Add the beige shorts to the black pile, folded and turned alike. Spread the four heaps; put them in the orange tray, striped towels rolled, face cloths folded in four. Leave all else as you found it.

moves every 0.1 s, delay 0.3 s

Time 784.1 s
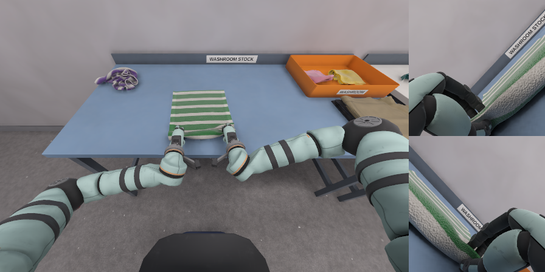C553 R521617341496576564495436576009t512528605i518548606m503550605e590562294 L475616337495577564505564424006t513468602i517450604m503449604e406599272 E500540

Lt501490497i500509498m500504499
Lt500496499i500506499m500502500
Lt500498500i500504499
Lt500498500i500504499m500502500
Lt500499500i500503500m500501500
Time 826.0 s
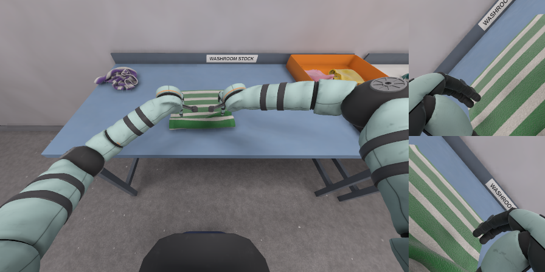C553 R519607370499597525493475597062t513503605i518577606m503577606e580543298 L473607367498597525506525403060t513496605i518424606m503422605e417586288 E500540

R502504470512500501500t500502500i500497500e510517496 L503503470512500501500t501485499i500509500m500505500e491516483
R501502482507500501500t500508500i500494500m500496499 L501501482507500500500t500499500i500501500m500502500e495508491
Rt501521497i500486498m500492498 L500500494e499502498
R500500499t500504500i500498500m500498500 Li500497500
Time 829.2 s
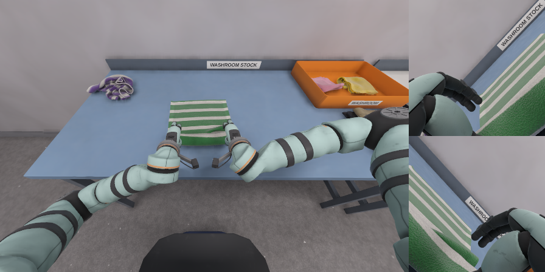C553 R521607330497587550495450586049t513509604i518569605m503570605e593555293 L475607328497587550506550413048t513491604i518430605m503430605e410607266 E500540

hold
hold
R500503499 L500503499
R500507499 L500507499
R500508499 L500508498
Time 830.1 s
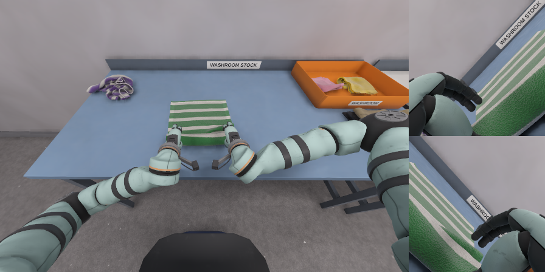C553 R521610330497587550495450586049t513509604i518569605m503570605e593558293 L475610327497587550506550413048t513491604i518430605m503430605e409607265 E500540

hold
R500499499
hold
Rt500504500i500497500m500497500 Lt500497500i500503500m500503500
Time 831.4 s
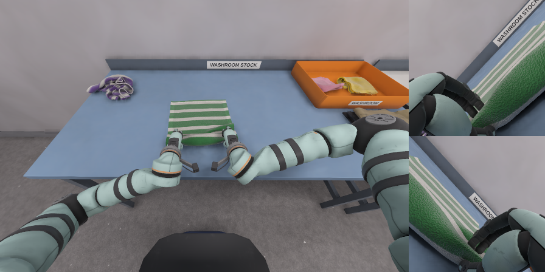C553 R520616332497587550495450586012t514530602i517552604m503557604e592560293 L474616328497587550506550413015t514472602i518447603m503443604e408608264 E500540

R500500499t503515494i502486496m500494499 Lt503482492i502515495m500506498
Rt502511496i503489497m500495499 L500500499t502487495i502513497m500505499
R500501500t501507498i502492498m500496499 Lt500491497i498510497m500504500
Rt500504499i501494498m500497499 L500500500t500495499i500507499m500503501
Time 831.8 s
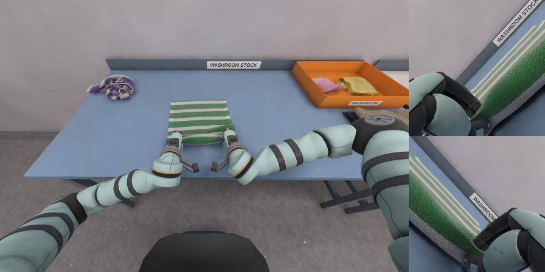C553 R520616332497587550495450586005t513534601i515552604m504553604e592561293 L474616329497587550506550413006t514467602i518449604m503449603e407607264 E500540

Rt499502500i500495499m500498500 Lt499496500i500505499m500502501
Rt499500501i500497500 Lt499497500i500504499
Rt499499500i500498500m500499500 L500500500t499498500
Rt499500500 Li500503500
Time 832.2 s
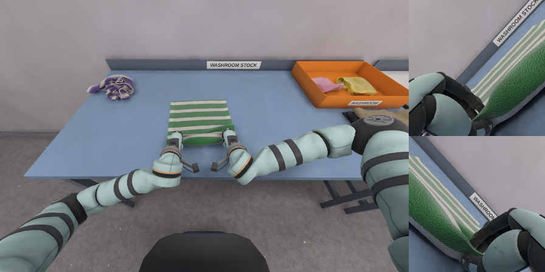C553 R520616332497587550495450586008t514532602i517552604m504553604e592561294 L475616329497587550506550413008t514470603i517449605m503449605e407607264 E500540

Ri500499500 Lt499498500i500502500m500501500
Rt499500500 Lt499498500
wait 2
Ri501500500
Rt499500500
Lt500498500
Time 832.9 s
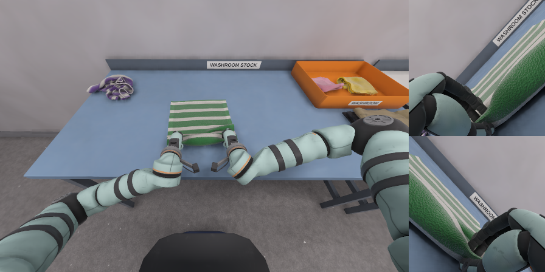C553 R520617332497587550495450586012t513527604i518551605m504552605e592561293 L475617329497587550506550413011t513473605i518449605m503449605e407607264 E500540

hold
Ri499500500
Lm500502500
hold
R500499499499500499500 L500499498499500500500
R500498497496500499500 L500498496497500500500i500503500
R500496494495500500500 L500497495495500500500
R500496493495500500500 L500496494494500500500t500497499
R500496494494500500500 L501496493494500500500i500503499
R500496493493500500500 L501497493493500499500t500496499m500502499
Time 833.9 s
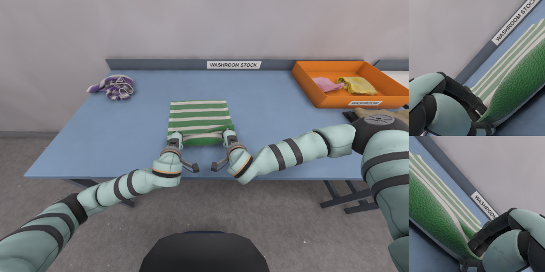C553 R520617331497588548494452588013t513527604i517552605m504552605e592560293 L475616328497588548506548412011t513473605i518449606m503450606e408608264 E500540

R501496492492500499500 L500497492492500499500
R501496492492500499500 L500496492492500500500
R500497493494500500500 L501497494494500500500
R500498497497500500500 L500498497
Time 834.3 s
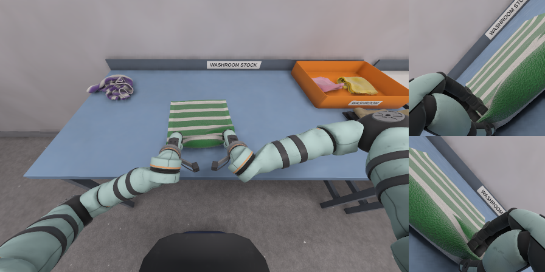C553 R520616328497592539494461592013t513527604i517552605m504552605e593558293 L475616325498592539506539408010t513473605i518450606m503450606e410609263 E500540

R500498499 Le499498502
hold
hold
R500496502494500499500e498488502 L500495501494500500500
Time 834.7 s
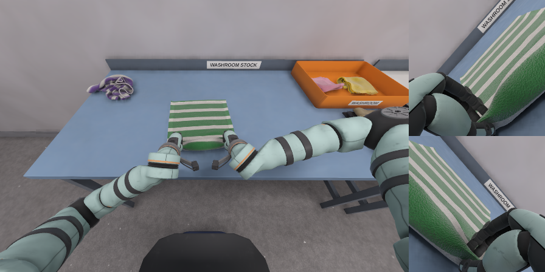C553 R521615326498595531494469595013t513527604i517552605m504552605e593555293 L475615323498595531506531405010t513473605i518451606m503451605e413611262 E500540

R500492504488500499500e498479502 L500492504488500499500
R499490505487500499500 L500491505487500499500
R499490505487500499500 L500490505487500499500
R499491505488500499500 L499491505488500499500
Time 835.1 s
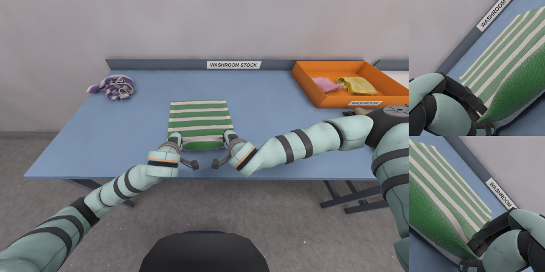C553 R521615326499596527494473596013t513527604i517552605m504552605e593553294 L475614323498596527506527404009t513473605i518451606m503451605e415611263 E500540

R500492506489500500500 L499493506489500500500
R500493507489500500500 L500494507490500500500e518495511
R499493508490500499500 L500493507490500500500e517494511
R499494507490500499500 L499493507490500499500e518494511
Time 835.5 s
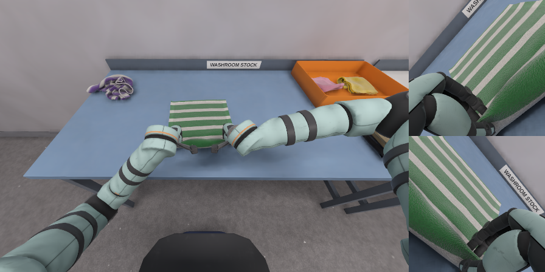C553 R520611328500600508493492599013t513527604i517552605m504552605e593545294 L475611325500600507506507400009t513472605i518451606m503451605e425612266 E500540

R499494507490500499500 L499494507490500499500e513492513
R499495508490500499500 L500495508490500500500e504487516
R499497509490500500500 L500496509490499500500e496483519
R499497509490500500500 L499496508490499499500e489480520
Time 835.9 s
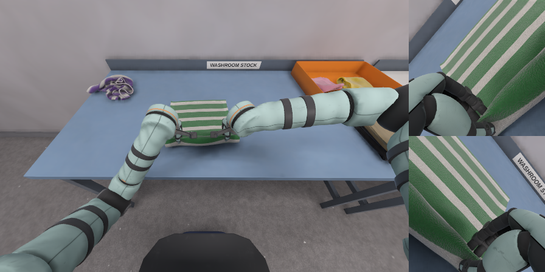C553 R520609331501600491494509599013t513527604i517552605m504552605e591541294 L474609328501600491506491401009t513472605i518451606m503451605e433611270 E500540

R499497509490500499500 L498496508490500499500e486477521
R499496510490500499500 L498496509490500499500e487476519
R499497510489500500500 L499497509490500499500e491477517
R500500511489500499500 L499498510489500499500e496477516
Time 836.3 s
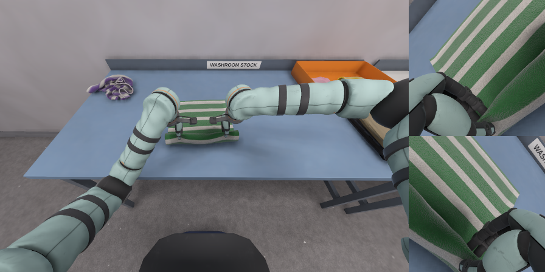C553 R520608335502597475494525597013t513527604i517552605m504552605e588540295 L474608332502597475506475403009t513472605i518451606m503451605e432604278 E500540

R500502513488500499500 L499500513487500499500e501478515
R499503515487500499500 L499502514487500499500e506479515
R498503514488500499500 L499503514488500499500e508480513
R499503512490500499500 L499503512490500499500e510484510
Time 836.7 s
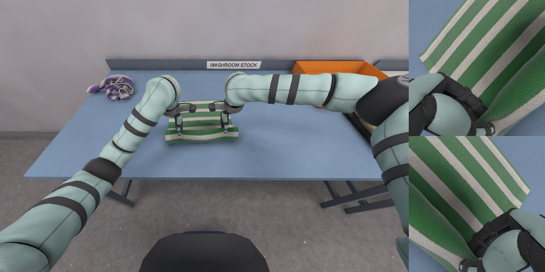C553 R520608339503591459494541591013t513527604i517552605m504552605e583541298 L474608336502591459506459409009t513472605i518451606m503451605e427593286 E500540

R500504510493500499500 L499503510493500499500e512489507
R499505510494500500500 L499504509495500499500
R499505509495500500500 L499504508495500499500
R500503504497500500500 L500502504497500500500
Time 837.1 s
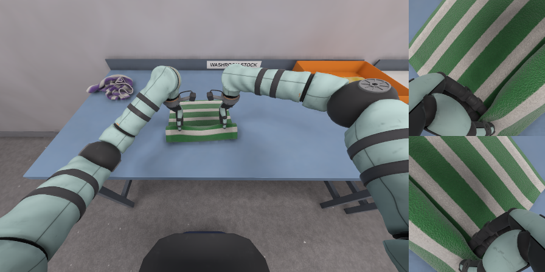C553 R519610345504582442495558581013t513527604i517552605m504552605e573545300 L474610342504581442506442419008t513472605i518451605m503451605e430583292 E500540

hold
hold
hold
hold
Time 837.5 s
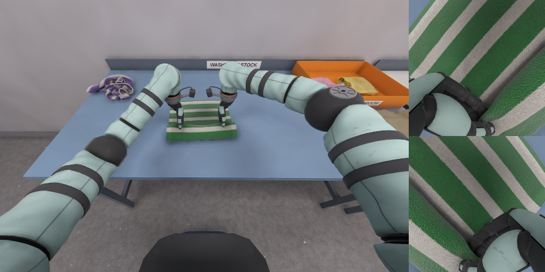C553 R519612349504576436495565576013t512527604i517552605m504552605e565550301 L473612346504576435505435424008t513472605i518451605m503451605e435580294 E500540

hold
R500497497 L500497497
R500496495499500499500 L500495495499500500500e497496502
R501495494 L500494494e495494502
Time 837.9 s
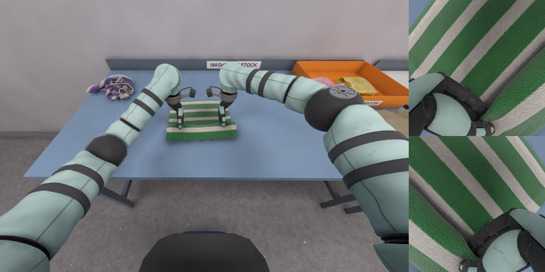C553 R519612349504577436495564576013t512527604i517552605m504552605e565550302 L473612346504577436505436423008t513472605i518451605m503451605e435581294 E500540

R501495494499500500500 L500495494499500500500e495494502
R501496493499500500500 L500496493e496495501
R500499492498500500500 L500497492498500499500e495497500
R500499492 L500498491e495497500
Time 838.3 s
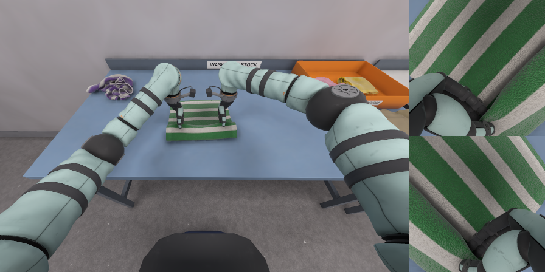C553 R519611348505576435495565576013t512527604i517551605m504552605e566549301 L473611345504576435505435424008t513472605i518451605m503451605e433579294 E500540

R501500493499500500500 L500500492499500500500e496498500
R501502495 L500502495e501501500
R500505498 L500504499
L500502500
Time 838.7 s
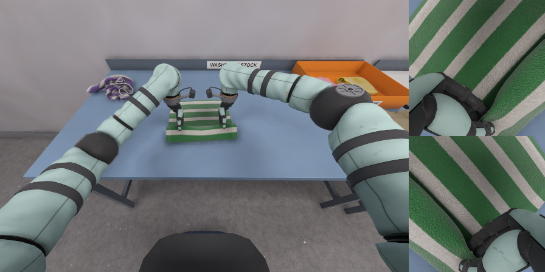C553 R519611345505575434495567574013t512527604i517552605m504552605e567548301 L474611342505575434505434425008t513472605i518451605m503451605e429578295 E500540

hold
hold
hold
hold
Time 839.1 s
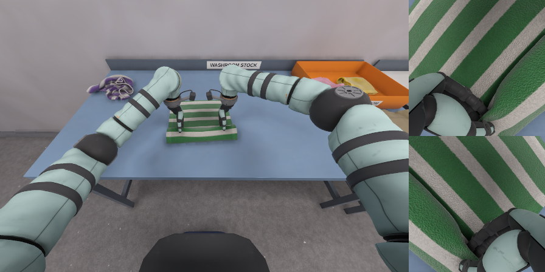C553 R519613344505574433495567574013t512527604i517552605m504552605e567549301 L474613341504574433505433426008t513472605i518451605m503451605e429579294 E500540

hold
R501498498
hold
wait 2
R500498499501500500500t500499500i500502500m500502501 L500498499501500500500t500500499i500499500m500499500
